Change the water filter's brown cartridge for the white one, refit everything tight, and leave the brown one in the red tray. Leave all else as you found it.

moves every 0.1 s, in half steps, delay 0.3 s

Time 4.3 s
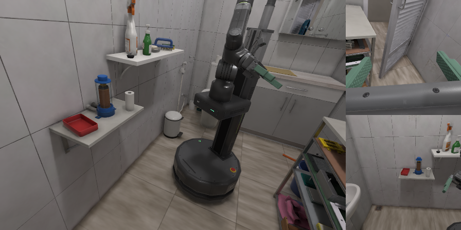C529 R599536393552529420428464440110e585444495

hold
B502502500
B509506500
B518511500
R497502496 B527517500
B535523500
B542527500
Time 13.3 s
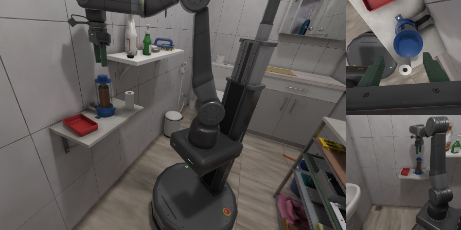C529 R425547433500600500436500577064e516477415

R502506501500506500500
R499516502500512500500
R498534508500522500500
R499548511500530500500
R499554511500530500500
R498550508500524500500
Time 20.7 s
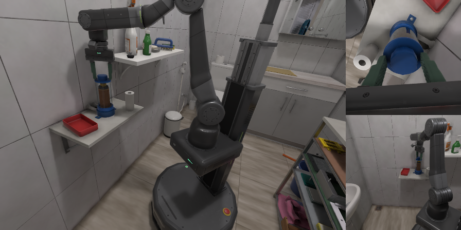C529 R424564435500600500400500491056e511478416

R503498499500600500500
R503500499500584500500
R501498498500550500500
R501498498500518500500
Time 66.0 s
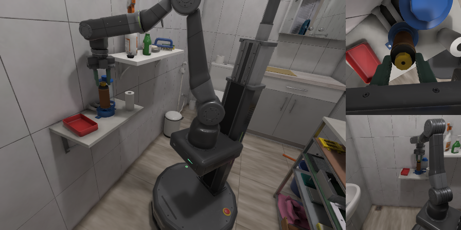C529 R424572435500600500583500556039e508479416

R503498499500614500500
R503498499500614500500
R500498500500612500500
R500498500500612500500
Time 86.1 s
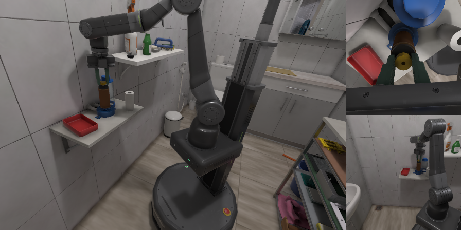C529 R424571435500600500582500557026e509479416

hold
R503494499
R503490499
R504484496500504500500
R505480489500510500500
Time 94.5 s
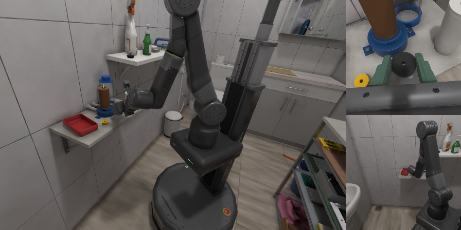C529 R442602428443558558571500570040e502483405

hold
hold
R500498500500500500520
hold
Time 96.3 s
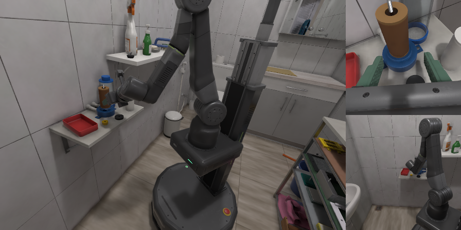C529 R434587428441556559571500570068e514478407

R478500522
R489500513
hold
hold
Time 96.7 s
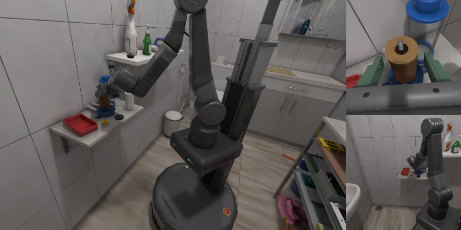C529 R423583436441555559571500570068e511478410

hold
R501498498500500500474
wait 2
R502498501
hold
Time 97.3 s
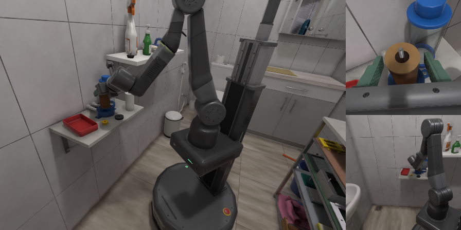C529 R422583437441555559571500570068e510479411

hold
hold
hold
hold
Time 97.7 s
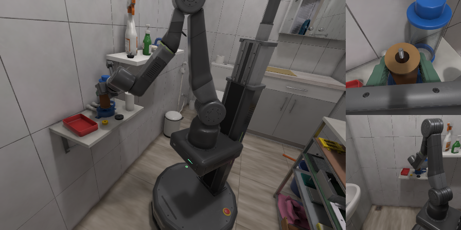C529 R422583437441555559571500570046e510479411

hold
R503492499
R503482499
R500462500
R500442500
R503418499
R503404499
R503400499
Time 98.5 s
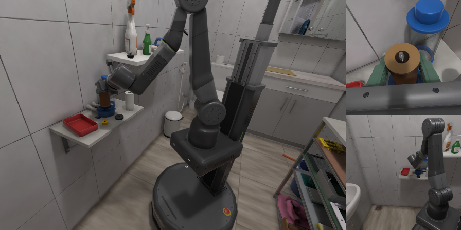C529 R422579437441555559571500570046e513478411

R501410498
R500432500
R500456500
R501480498
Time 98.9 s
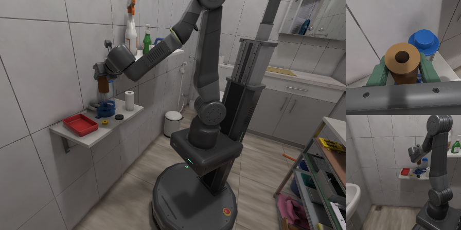C529 R422560437441555559571500570046e528473411

hold
R502500501
hold
hold
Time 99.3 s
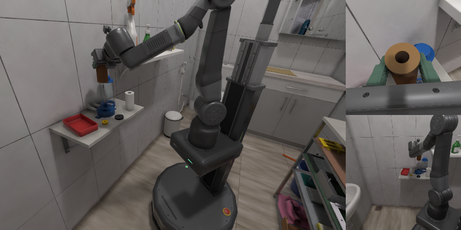C529 R422550437441555559571500570046e534472412

hold
R494498486
R487498467500498500500
R478506440500496500500
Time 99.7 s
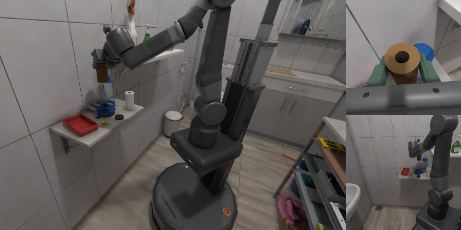C529 R422550437441555559571500570046e534472412

R471518419500492500500
R465536404500484500500
R462552401499478502500
R466570407499480502500
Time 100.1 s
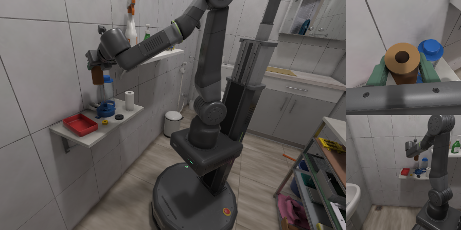C529 R418551428440555558570500572046e531473410

R470584420500484500500
R479598443500488500500
R488606465
R495598482
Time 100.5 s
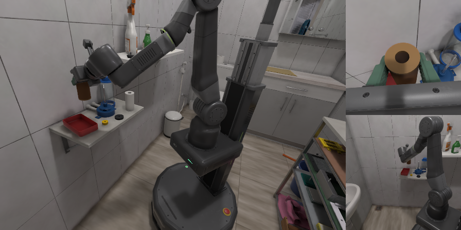C529 R411564408433554550560500580046e520476403

R499582493
R503556499
R502534501
R502516501
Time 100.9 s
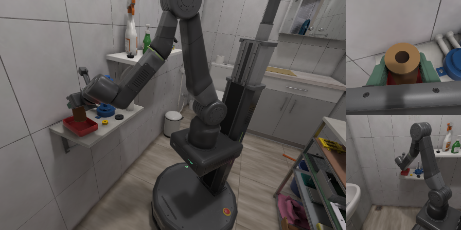C529 R408585401431554548557500582046e504483396

R502506501
R502502501
hold
hold
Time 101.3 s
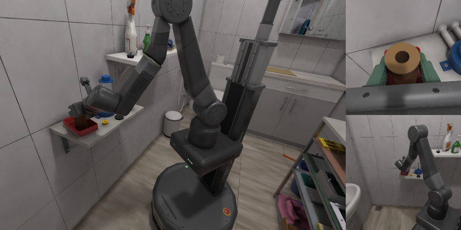C529 R408592401431554548557500582046e497487394

R502500501500500500522
hold
hold
hold
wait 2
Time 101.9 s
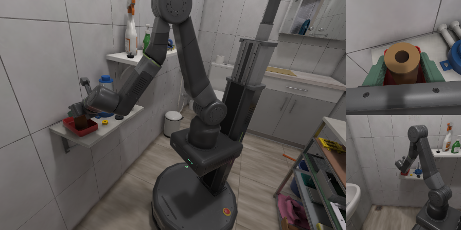C529 R408592401431555547557500582066e497487394

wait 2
R513490493
R528480485
R548468475
R563460473
R575460493498506499500
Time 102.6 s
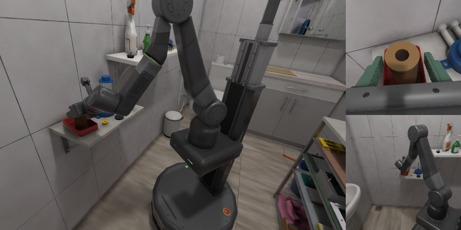C529 R409591400431555547557500582068e498487394

R579468521499510497500
R578480559499514497500
R575492587498518499500
R575496602498520499500
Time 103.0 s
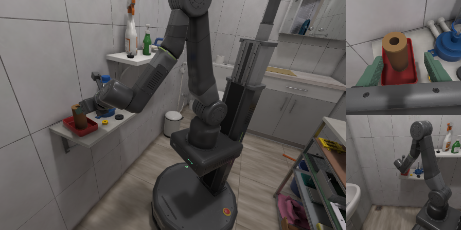C529 R423584397432555549559500581068e510481394

R575498604499520497500
R575498604499520497500
R572498603499520497500
R562498600499520497500
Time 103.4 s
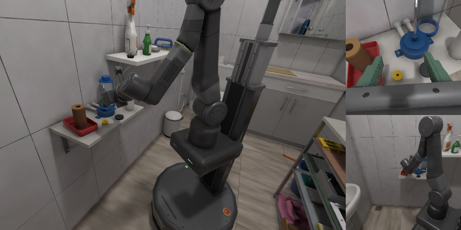C529 R439582415439556556568500573068e522476402

R546500596498518499500
R521500584498512499500
R498498568
R487498545
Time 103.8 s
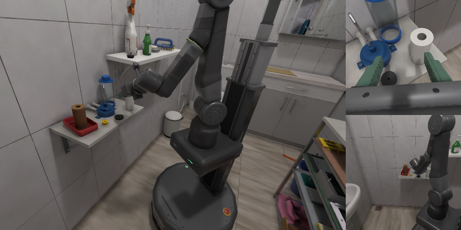C529 R453582437449558563578500563068e531473410

R487500527500502500500
R492500512
hold
hold
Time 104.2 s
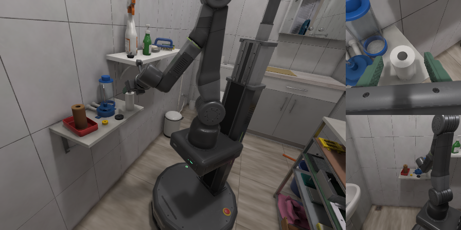C529 R453582450451559565580500560068e532472415

hold
hold
hold
R498500499
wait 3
R500506500
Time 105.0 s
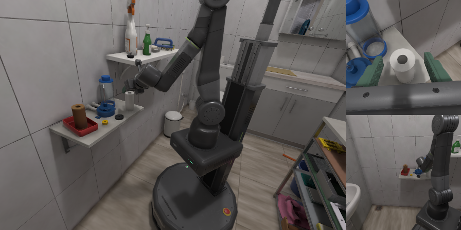C529 R452582451452559565580500559068e531473415

R496516503
R492530507
R489540513
R489542513
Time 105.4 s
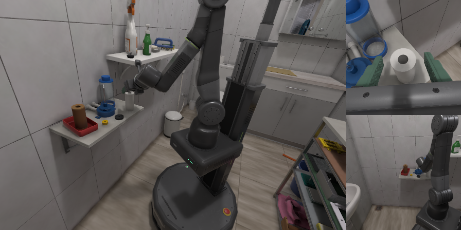C529 R452583451452559565580500559068e530473415

R490536511
R495522506
R498510504
hold
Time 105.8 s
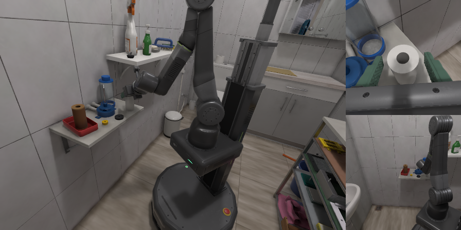C529 R450590453452559565581500559068e520475417

R500500500
R500500500500500500474
hold
hold
hold
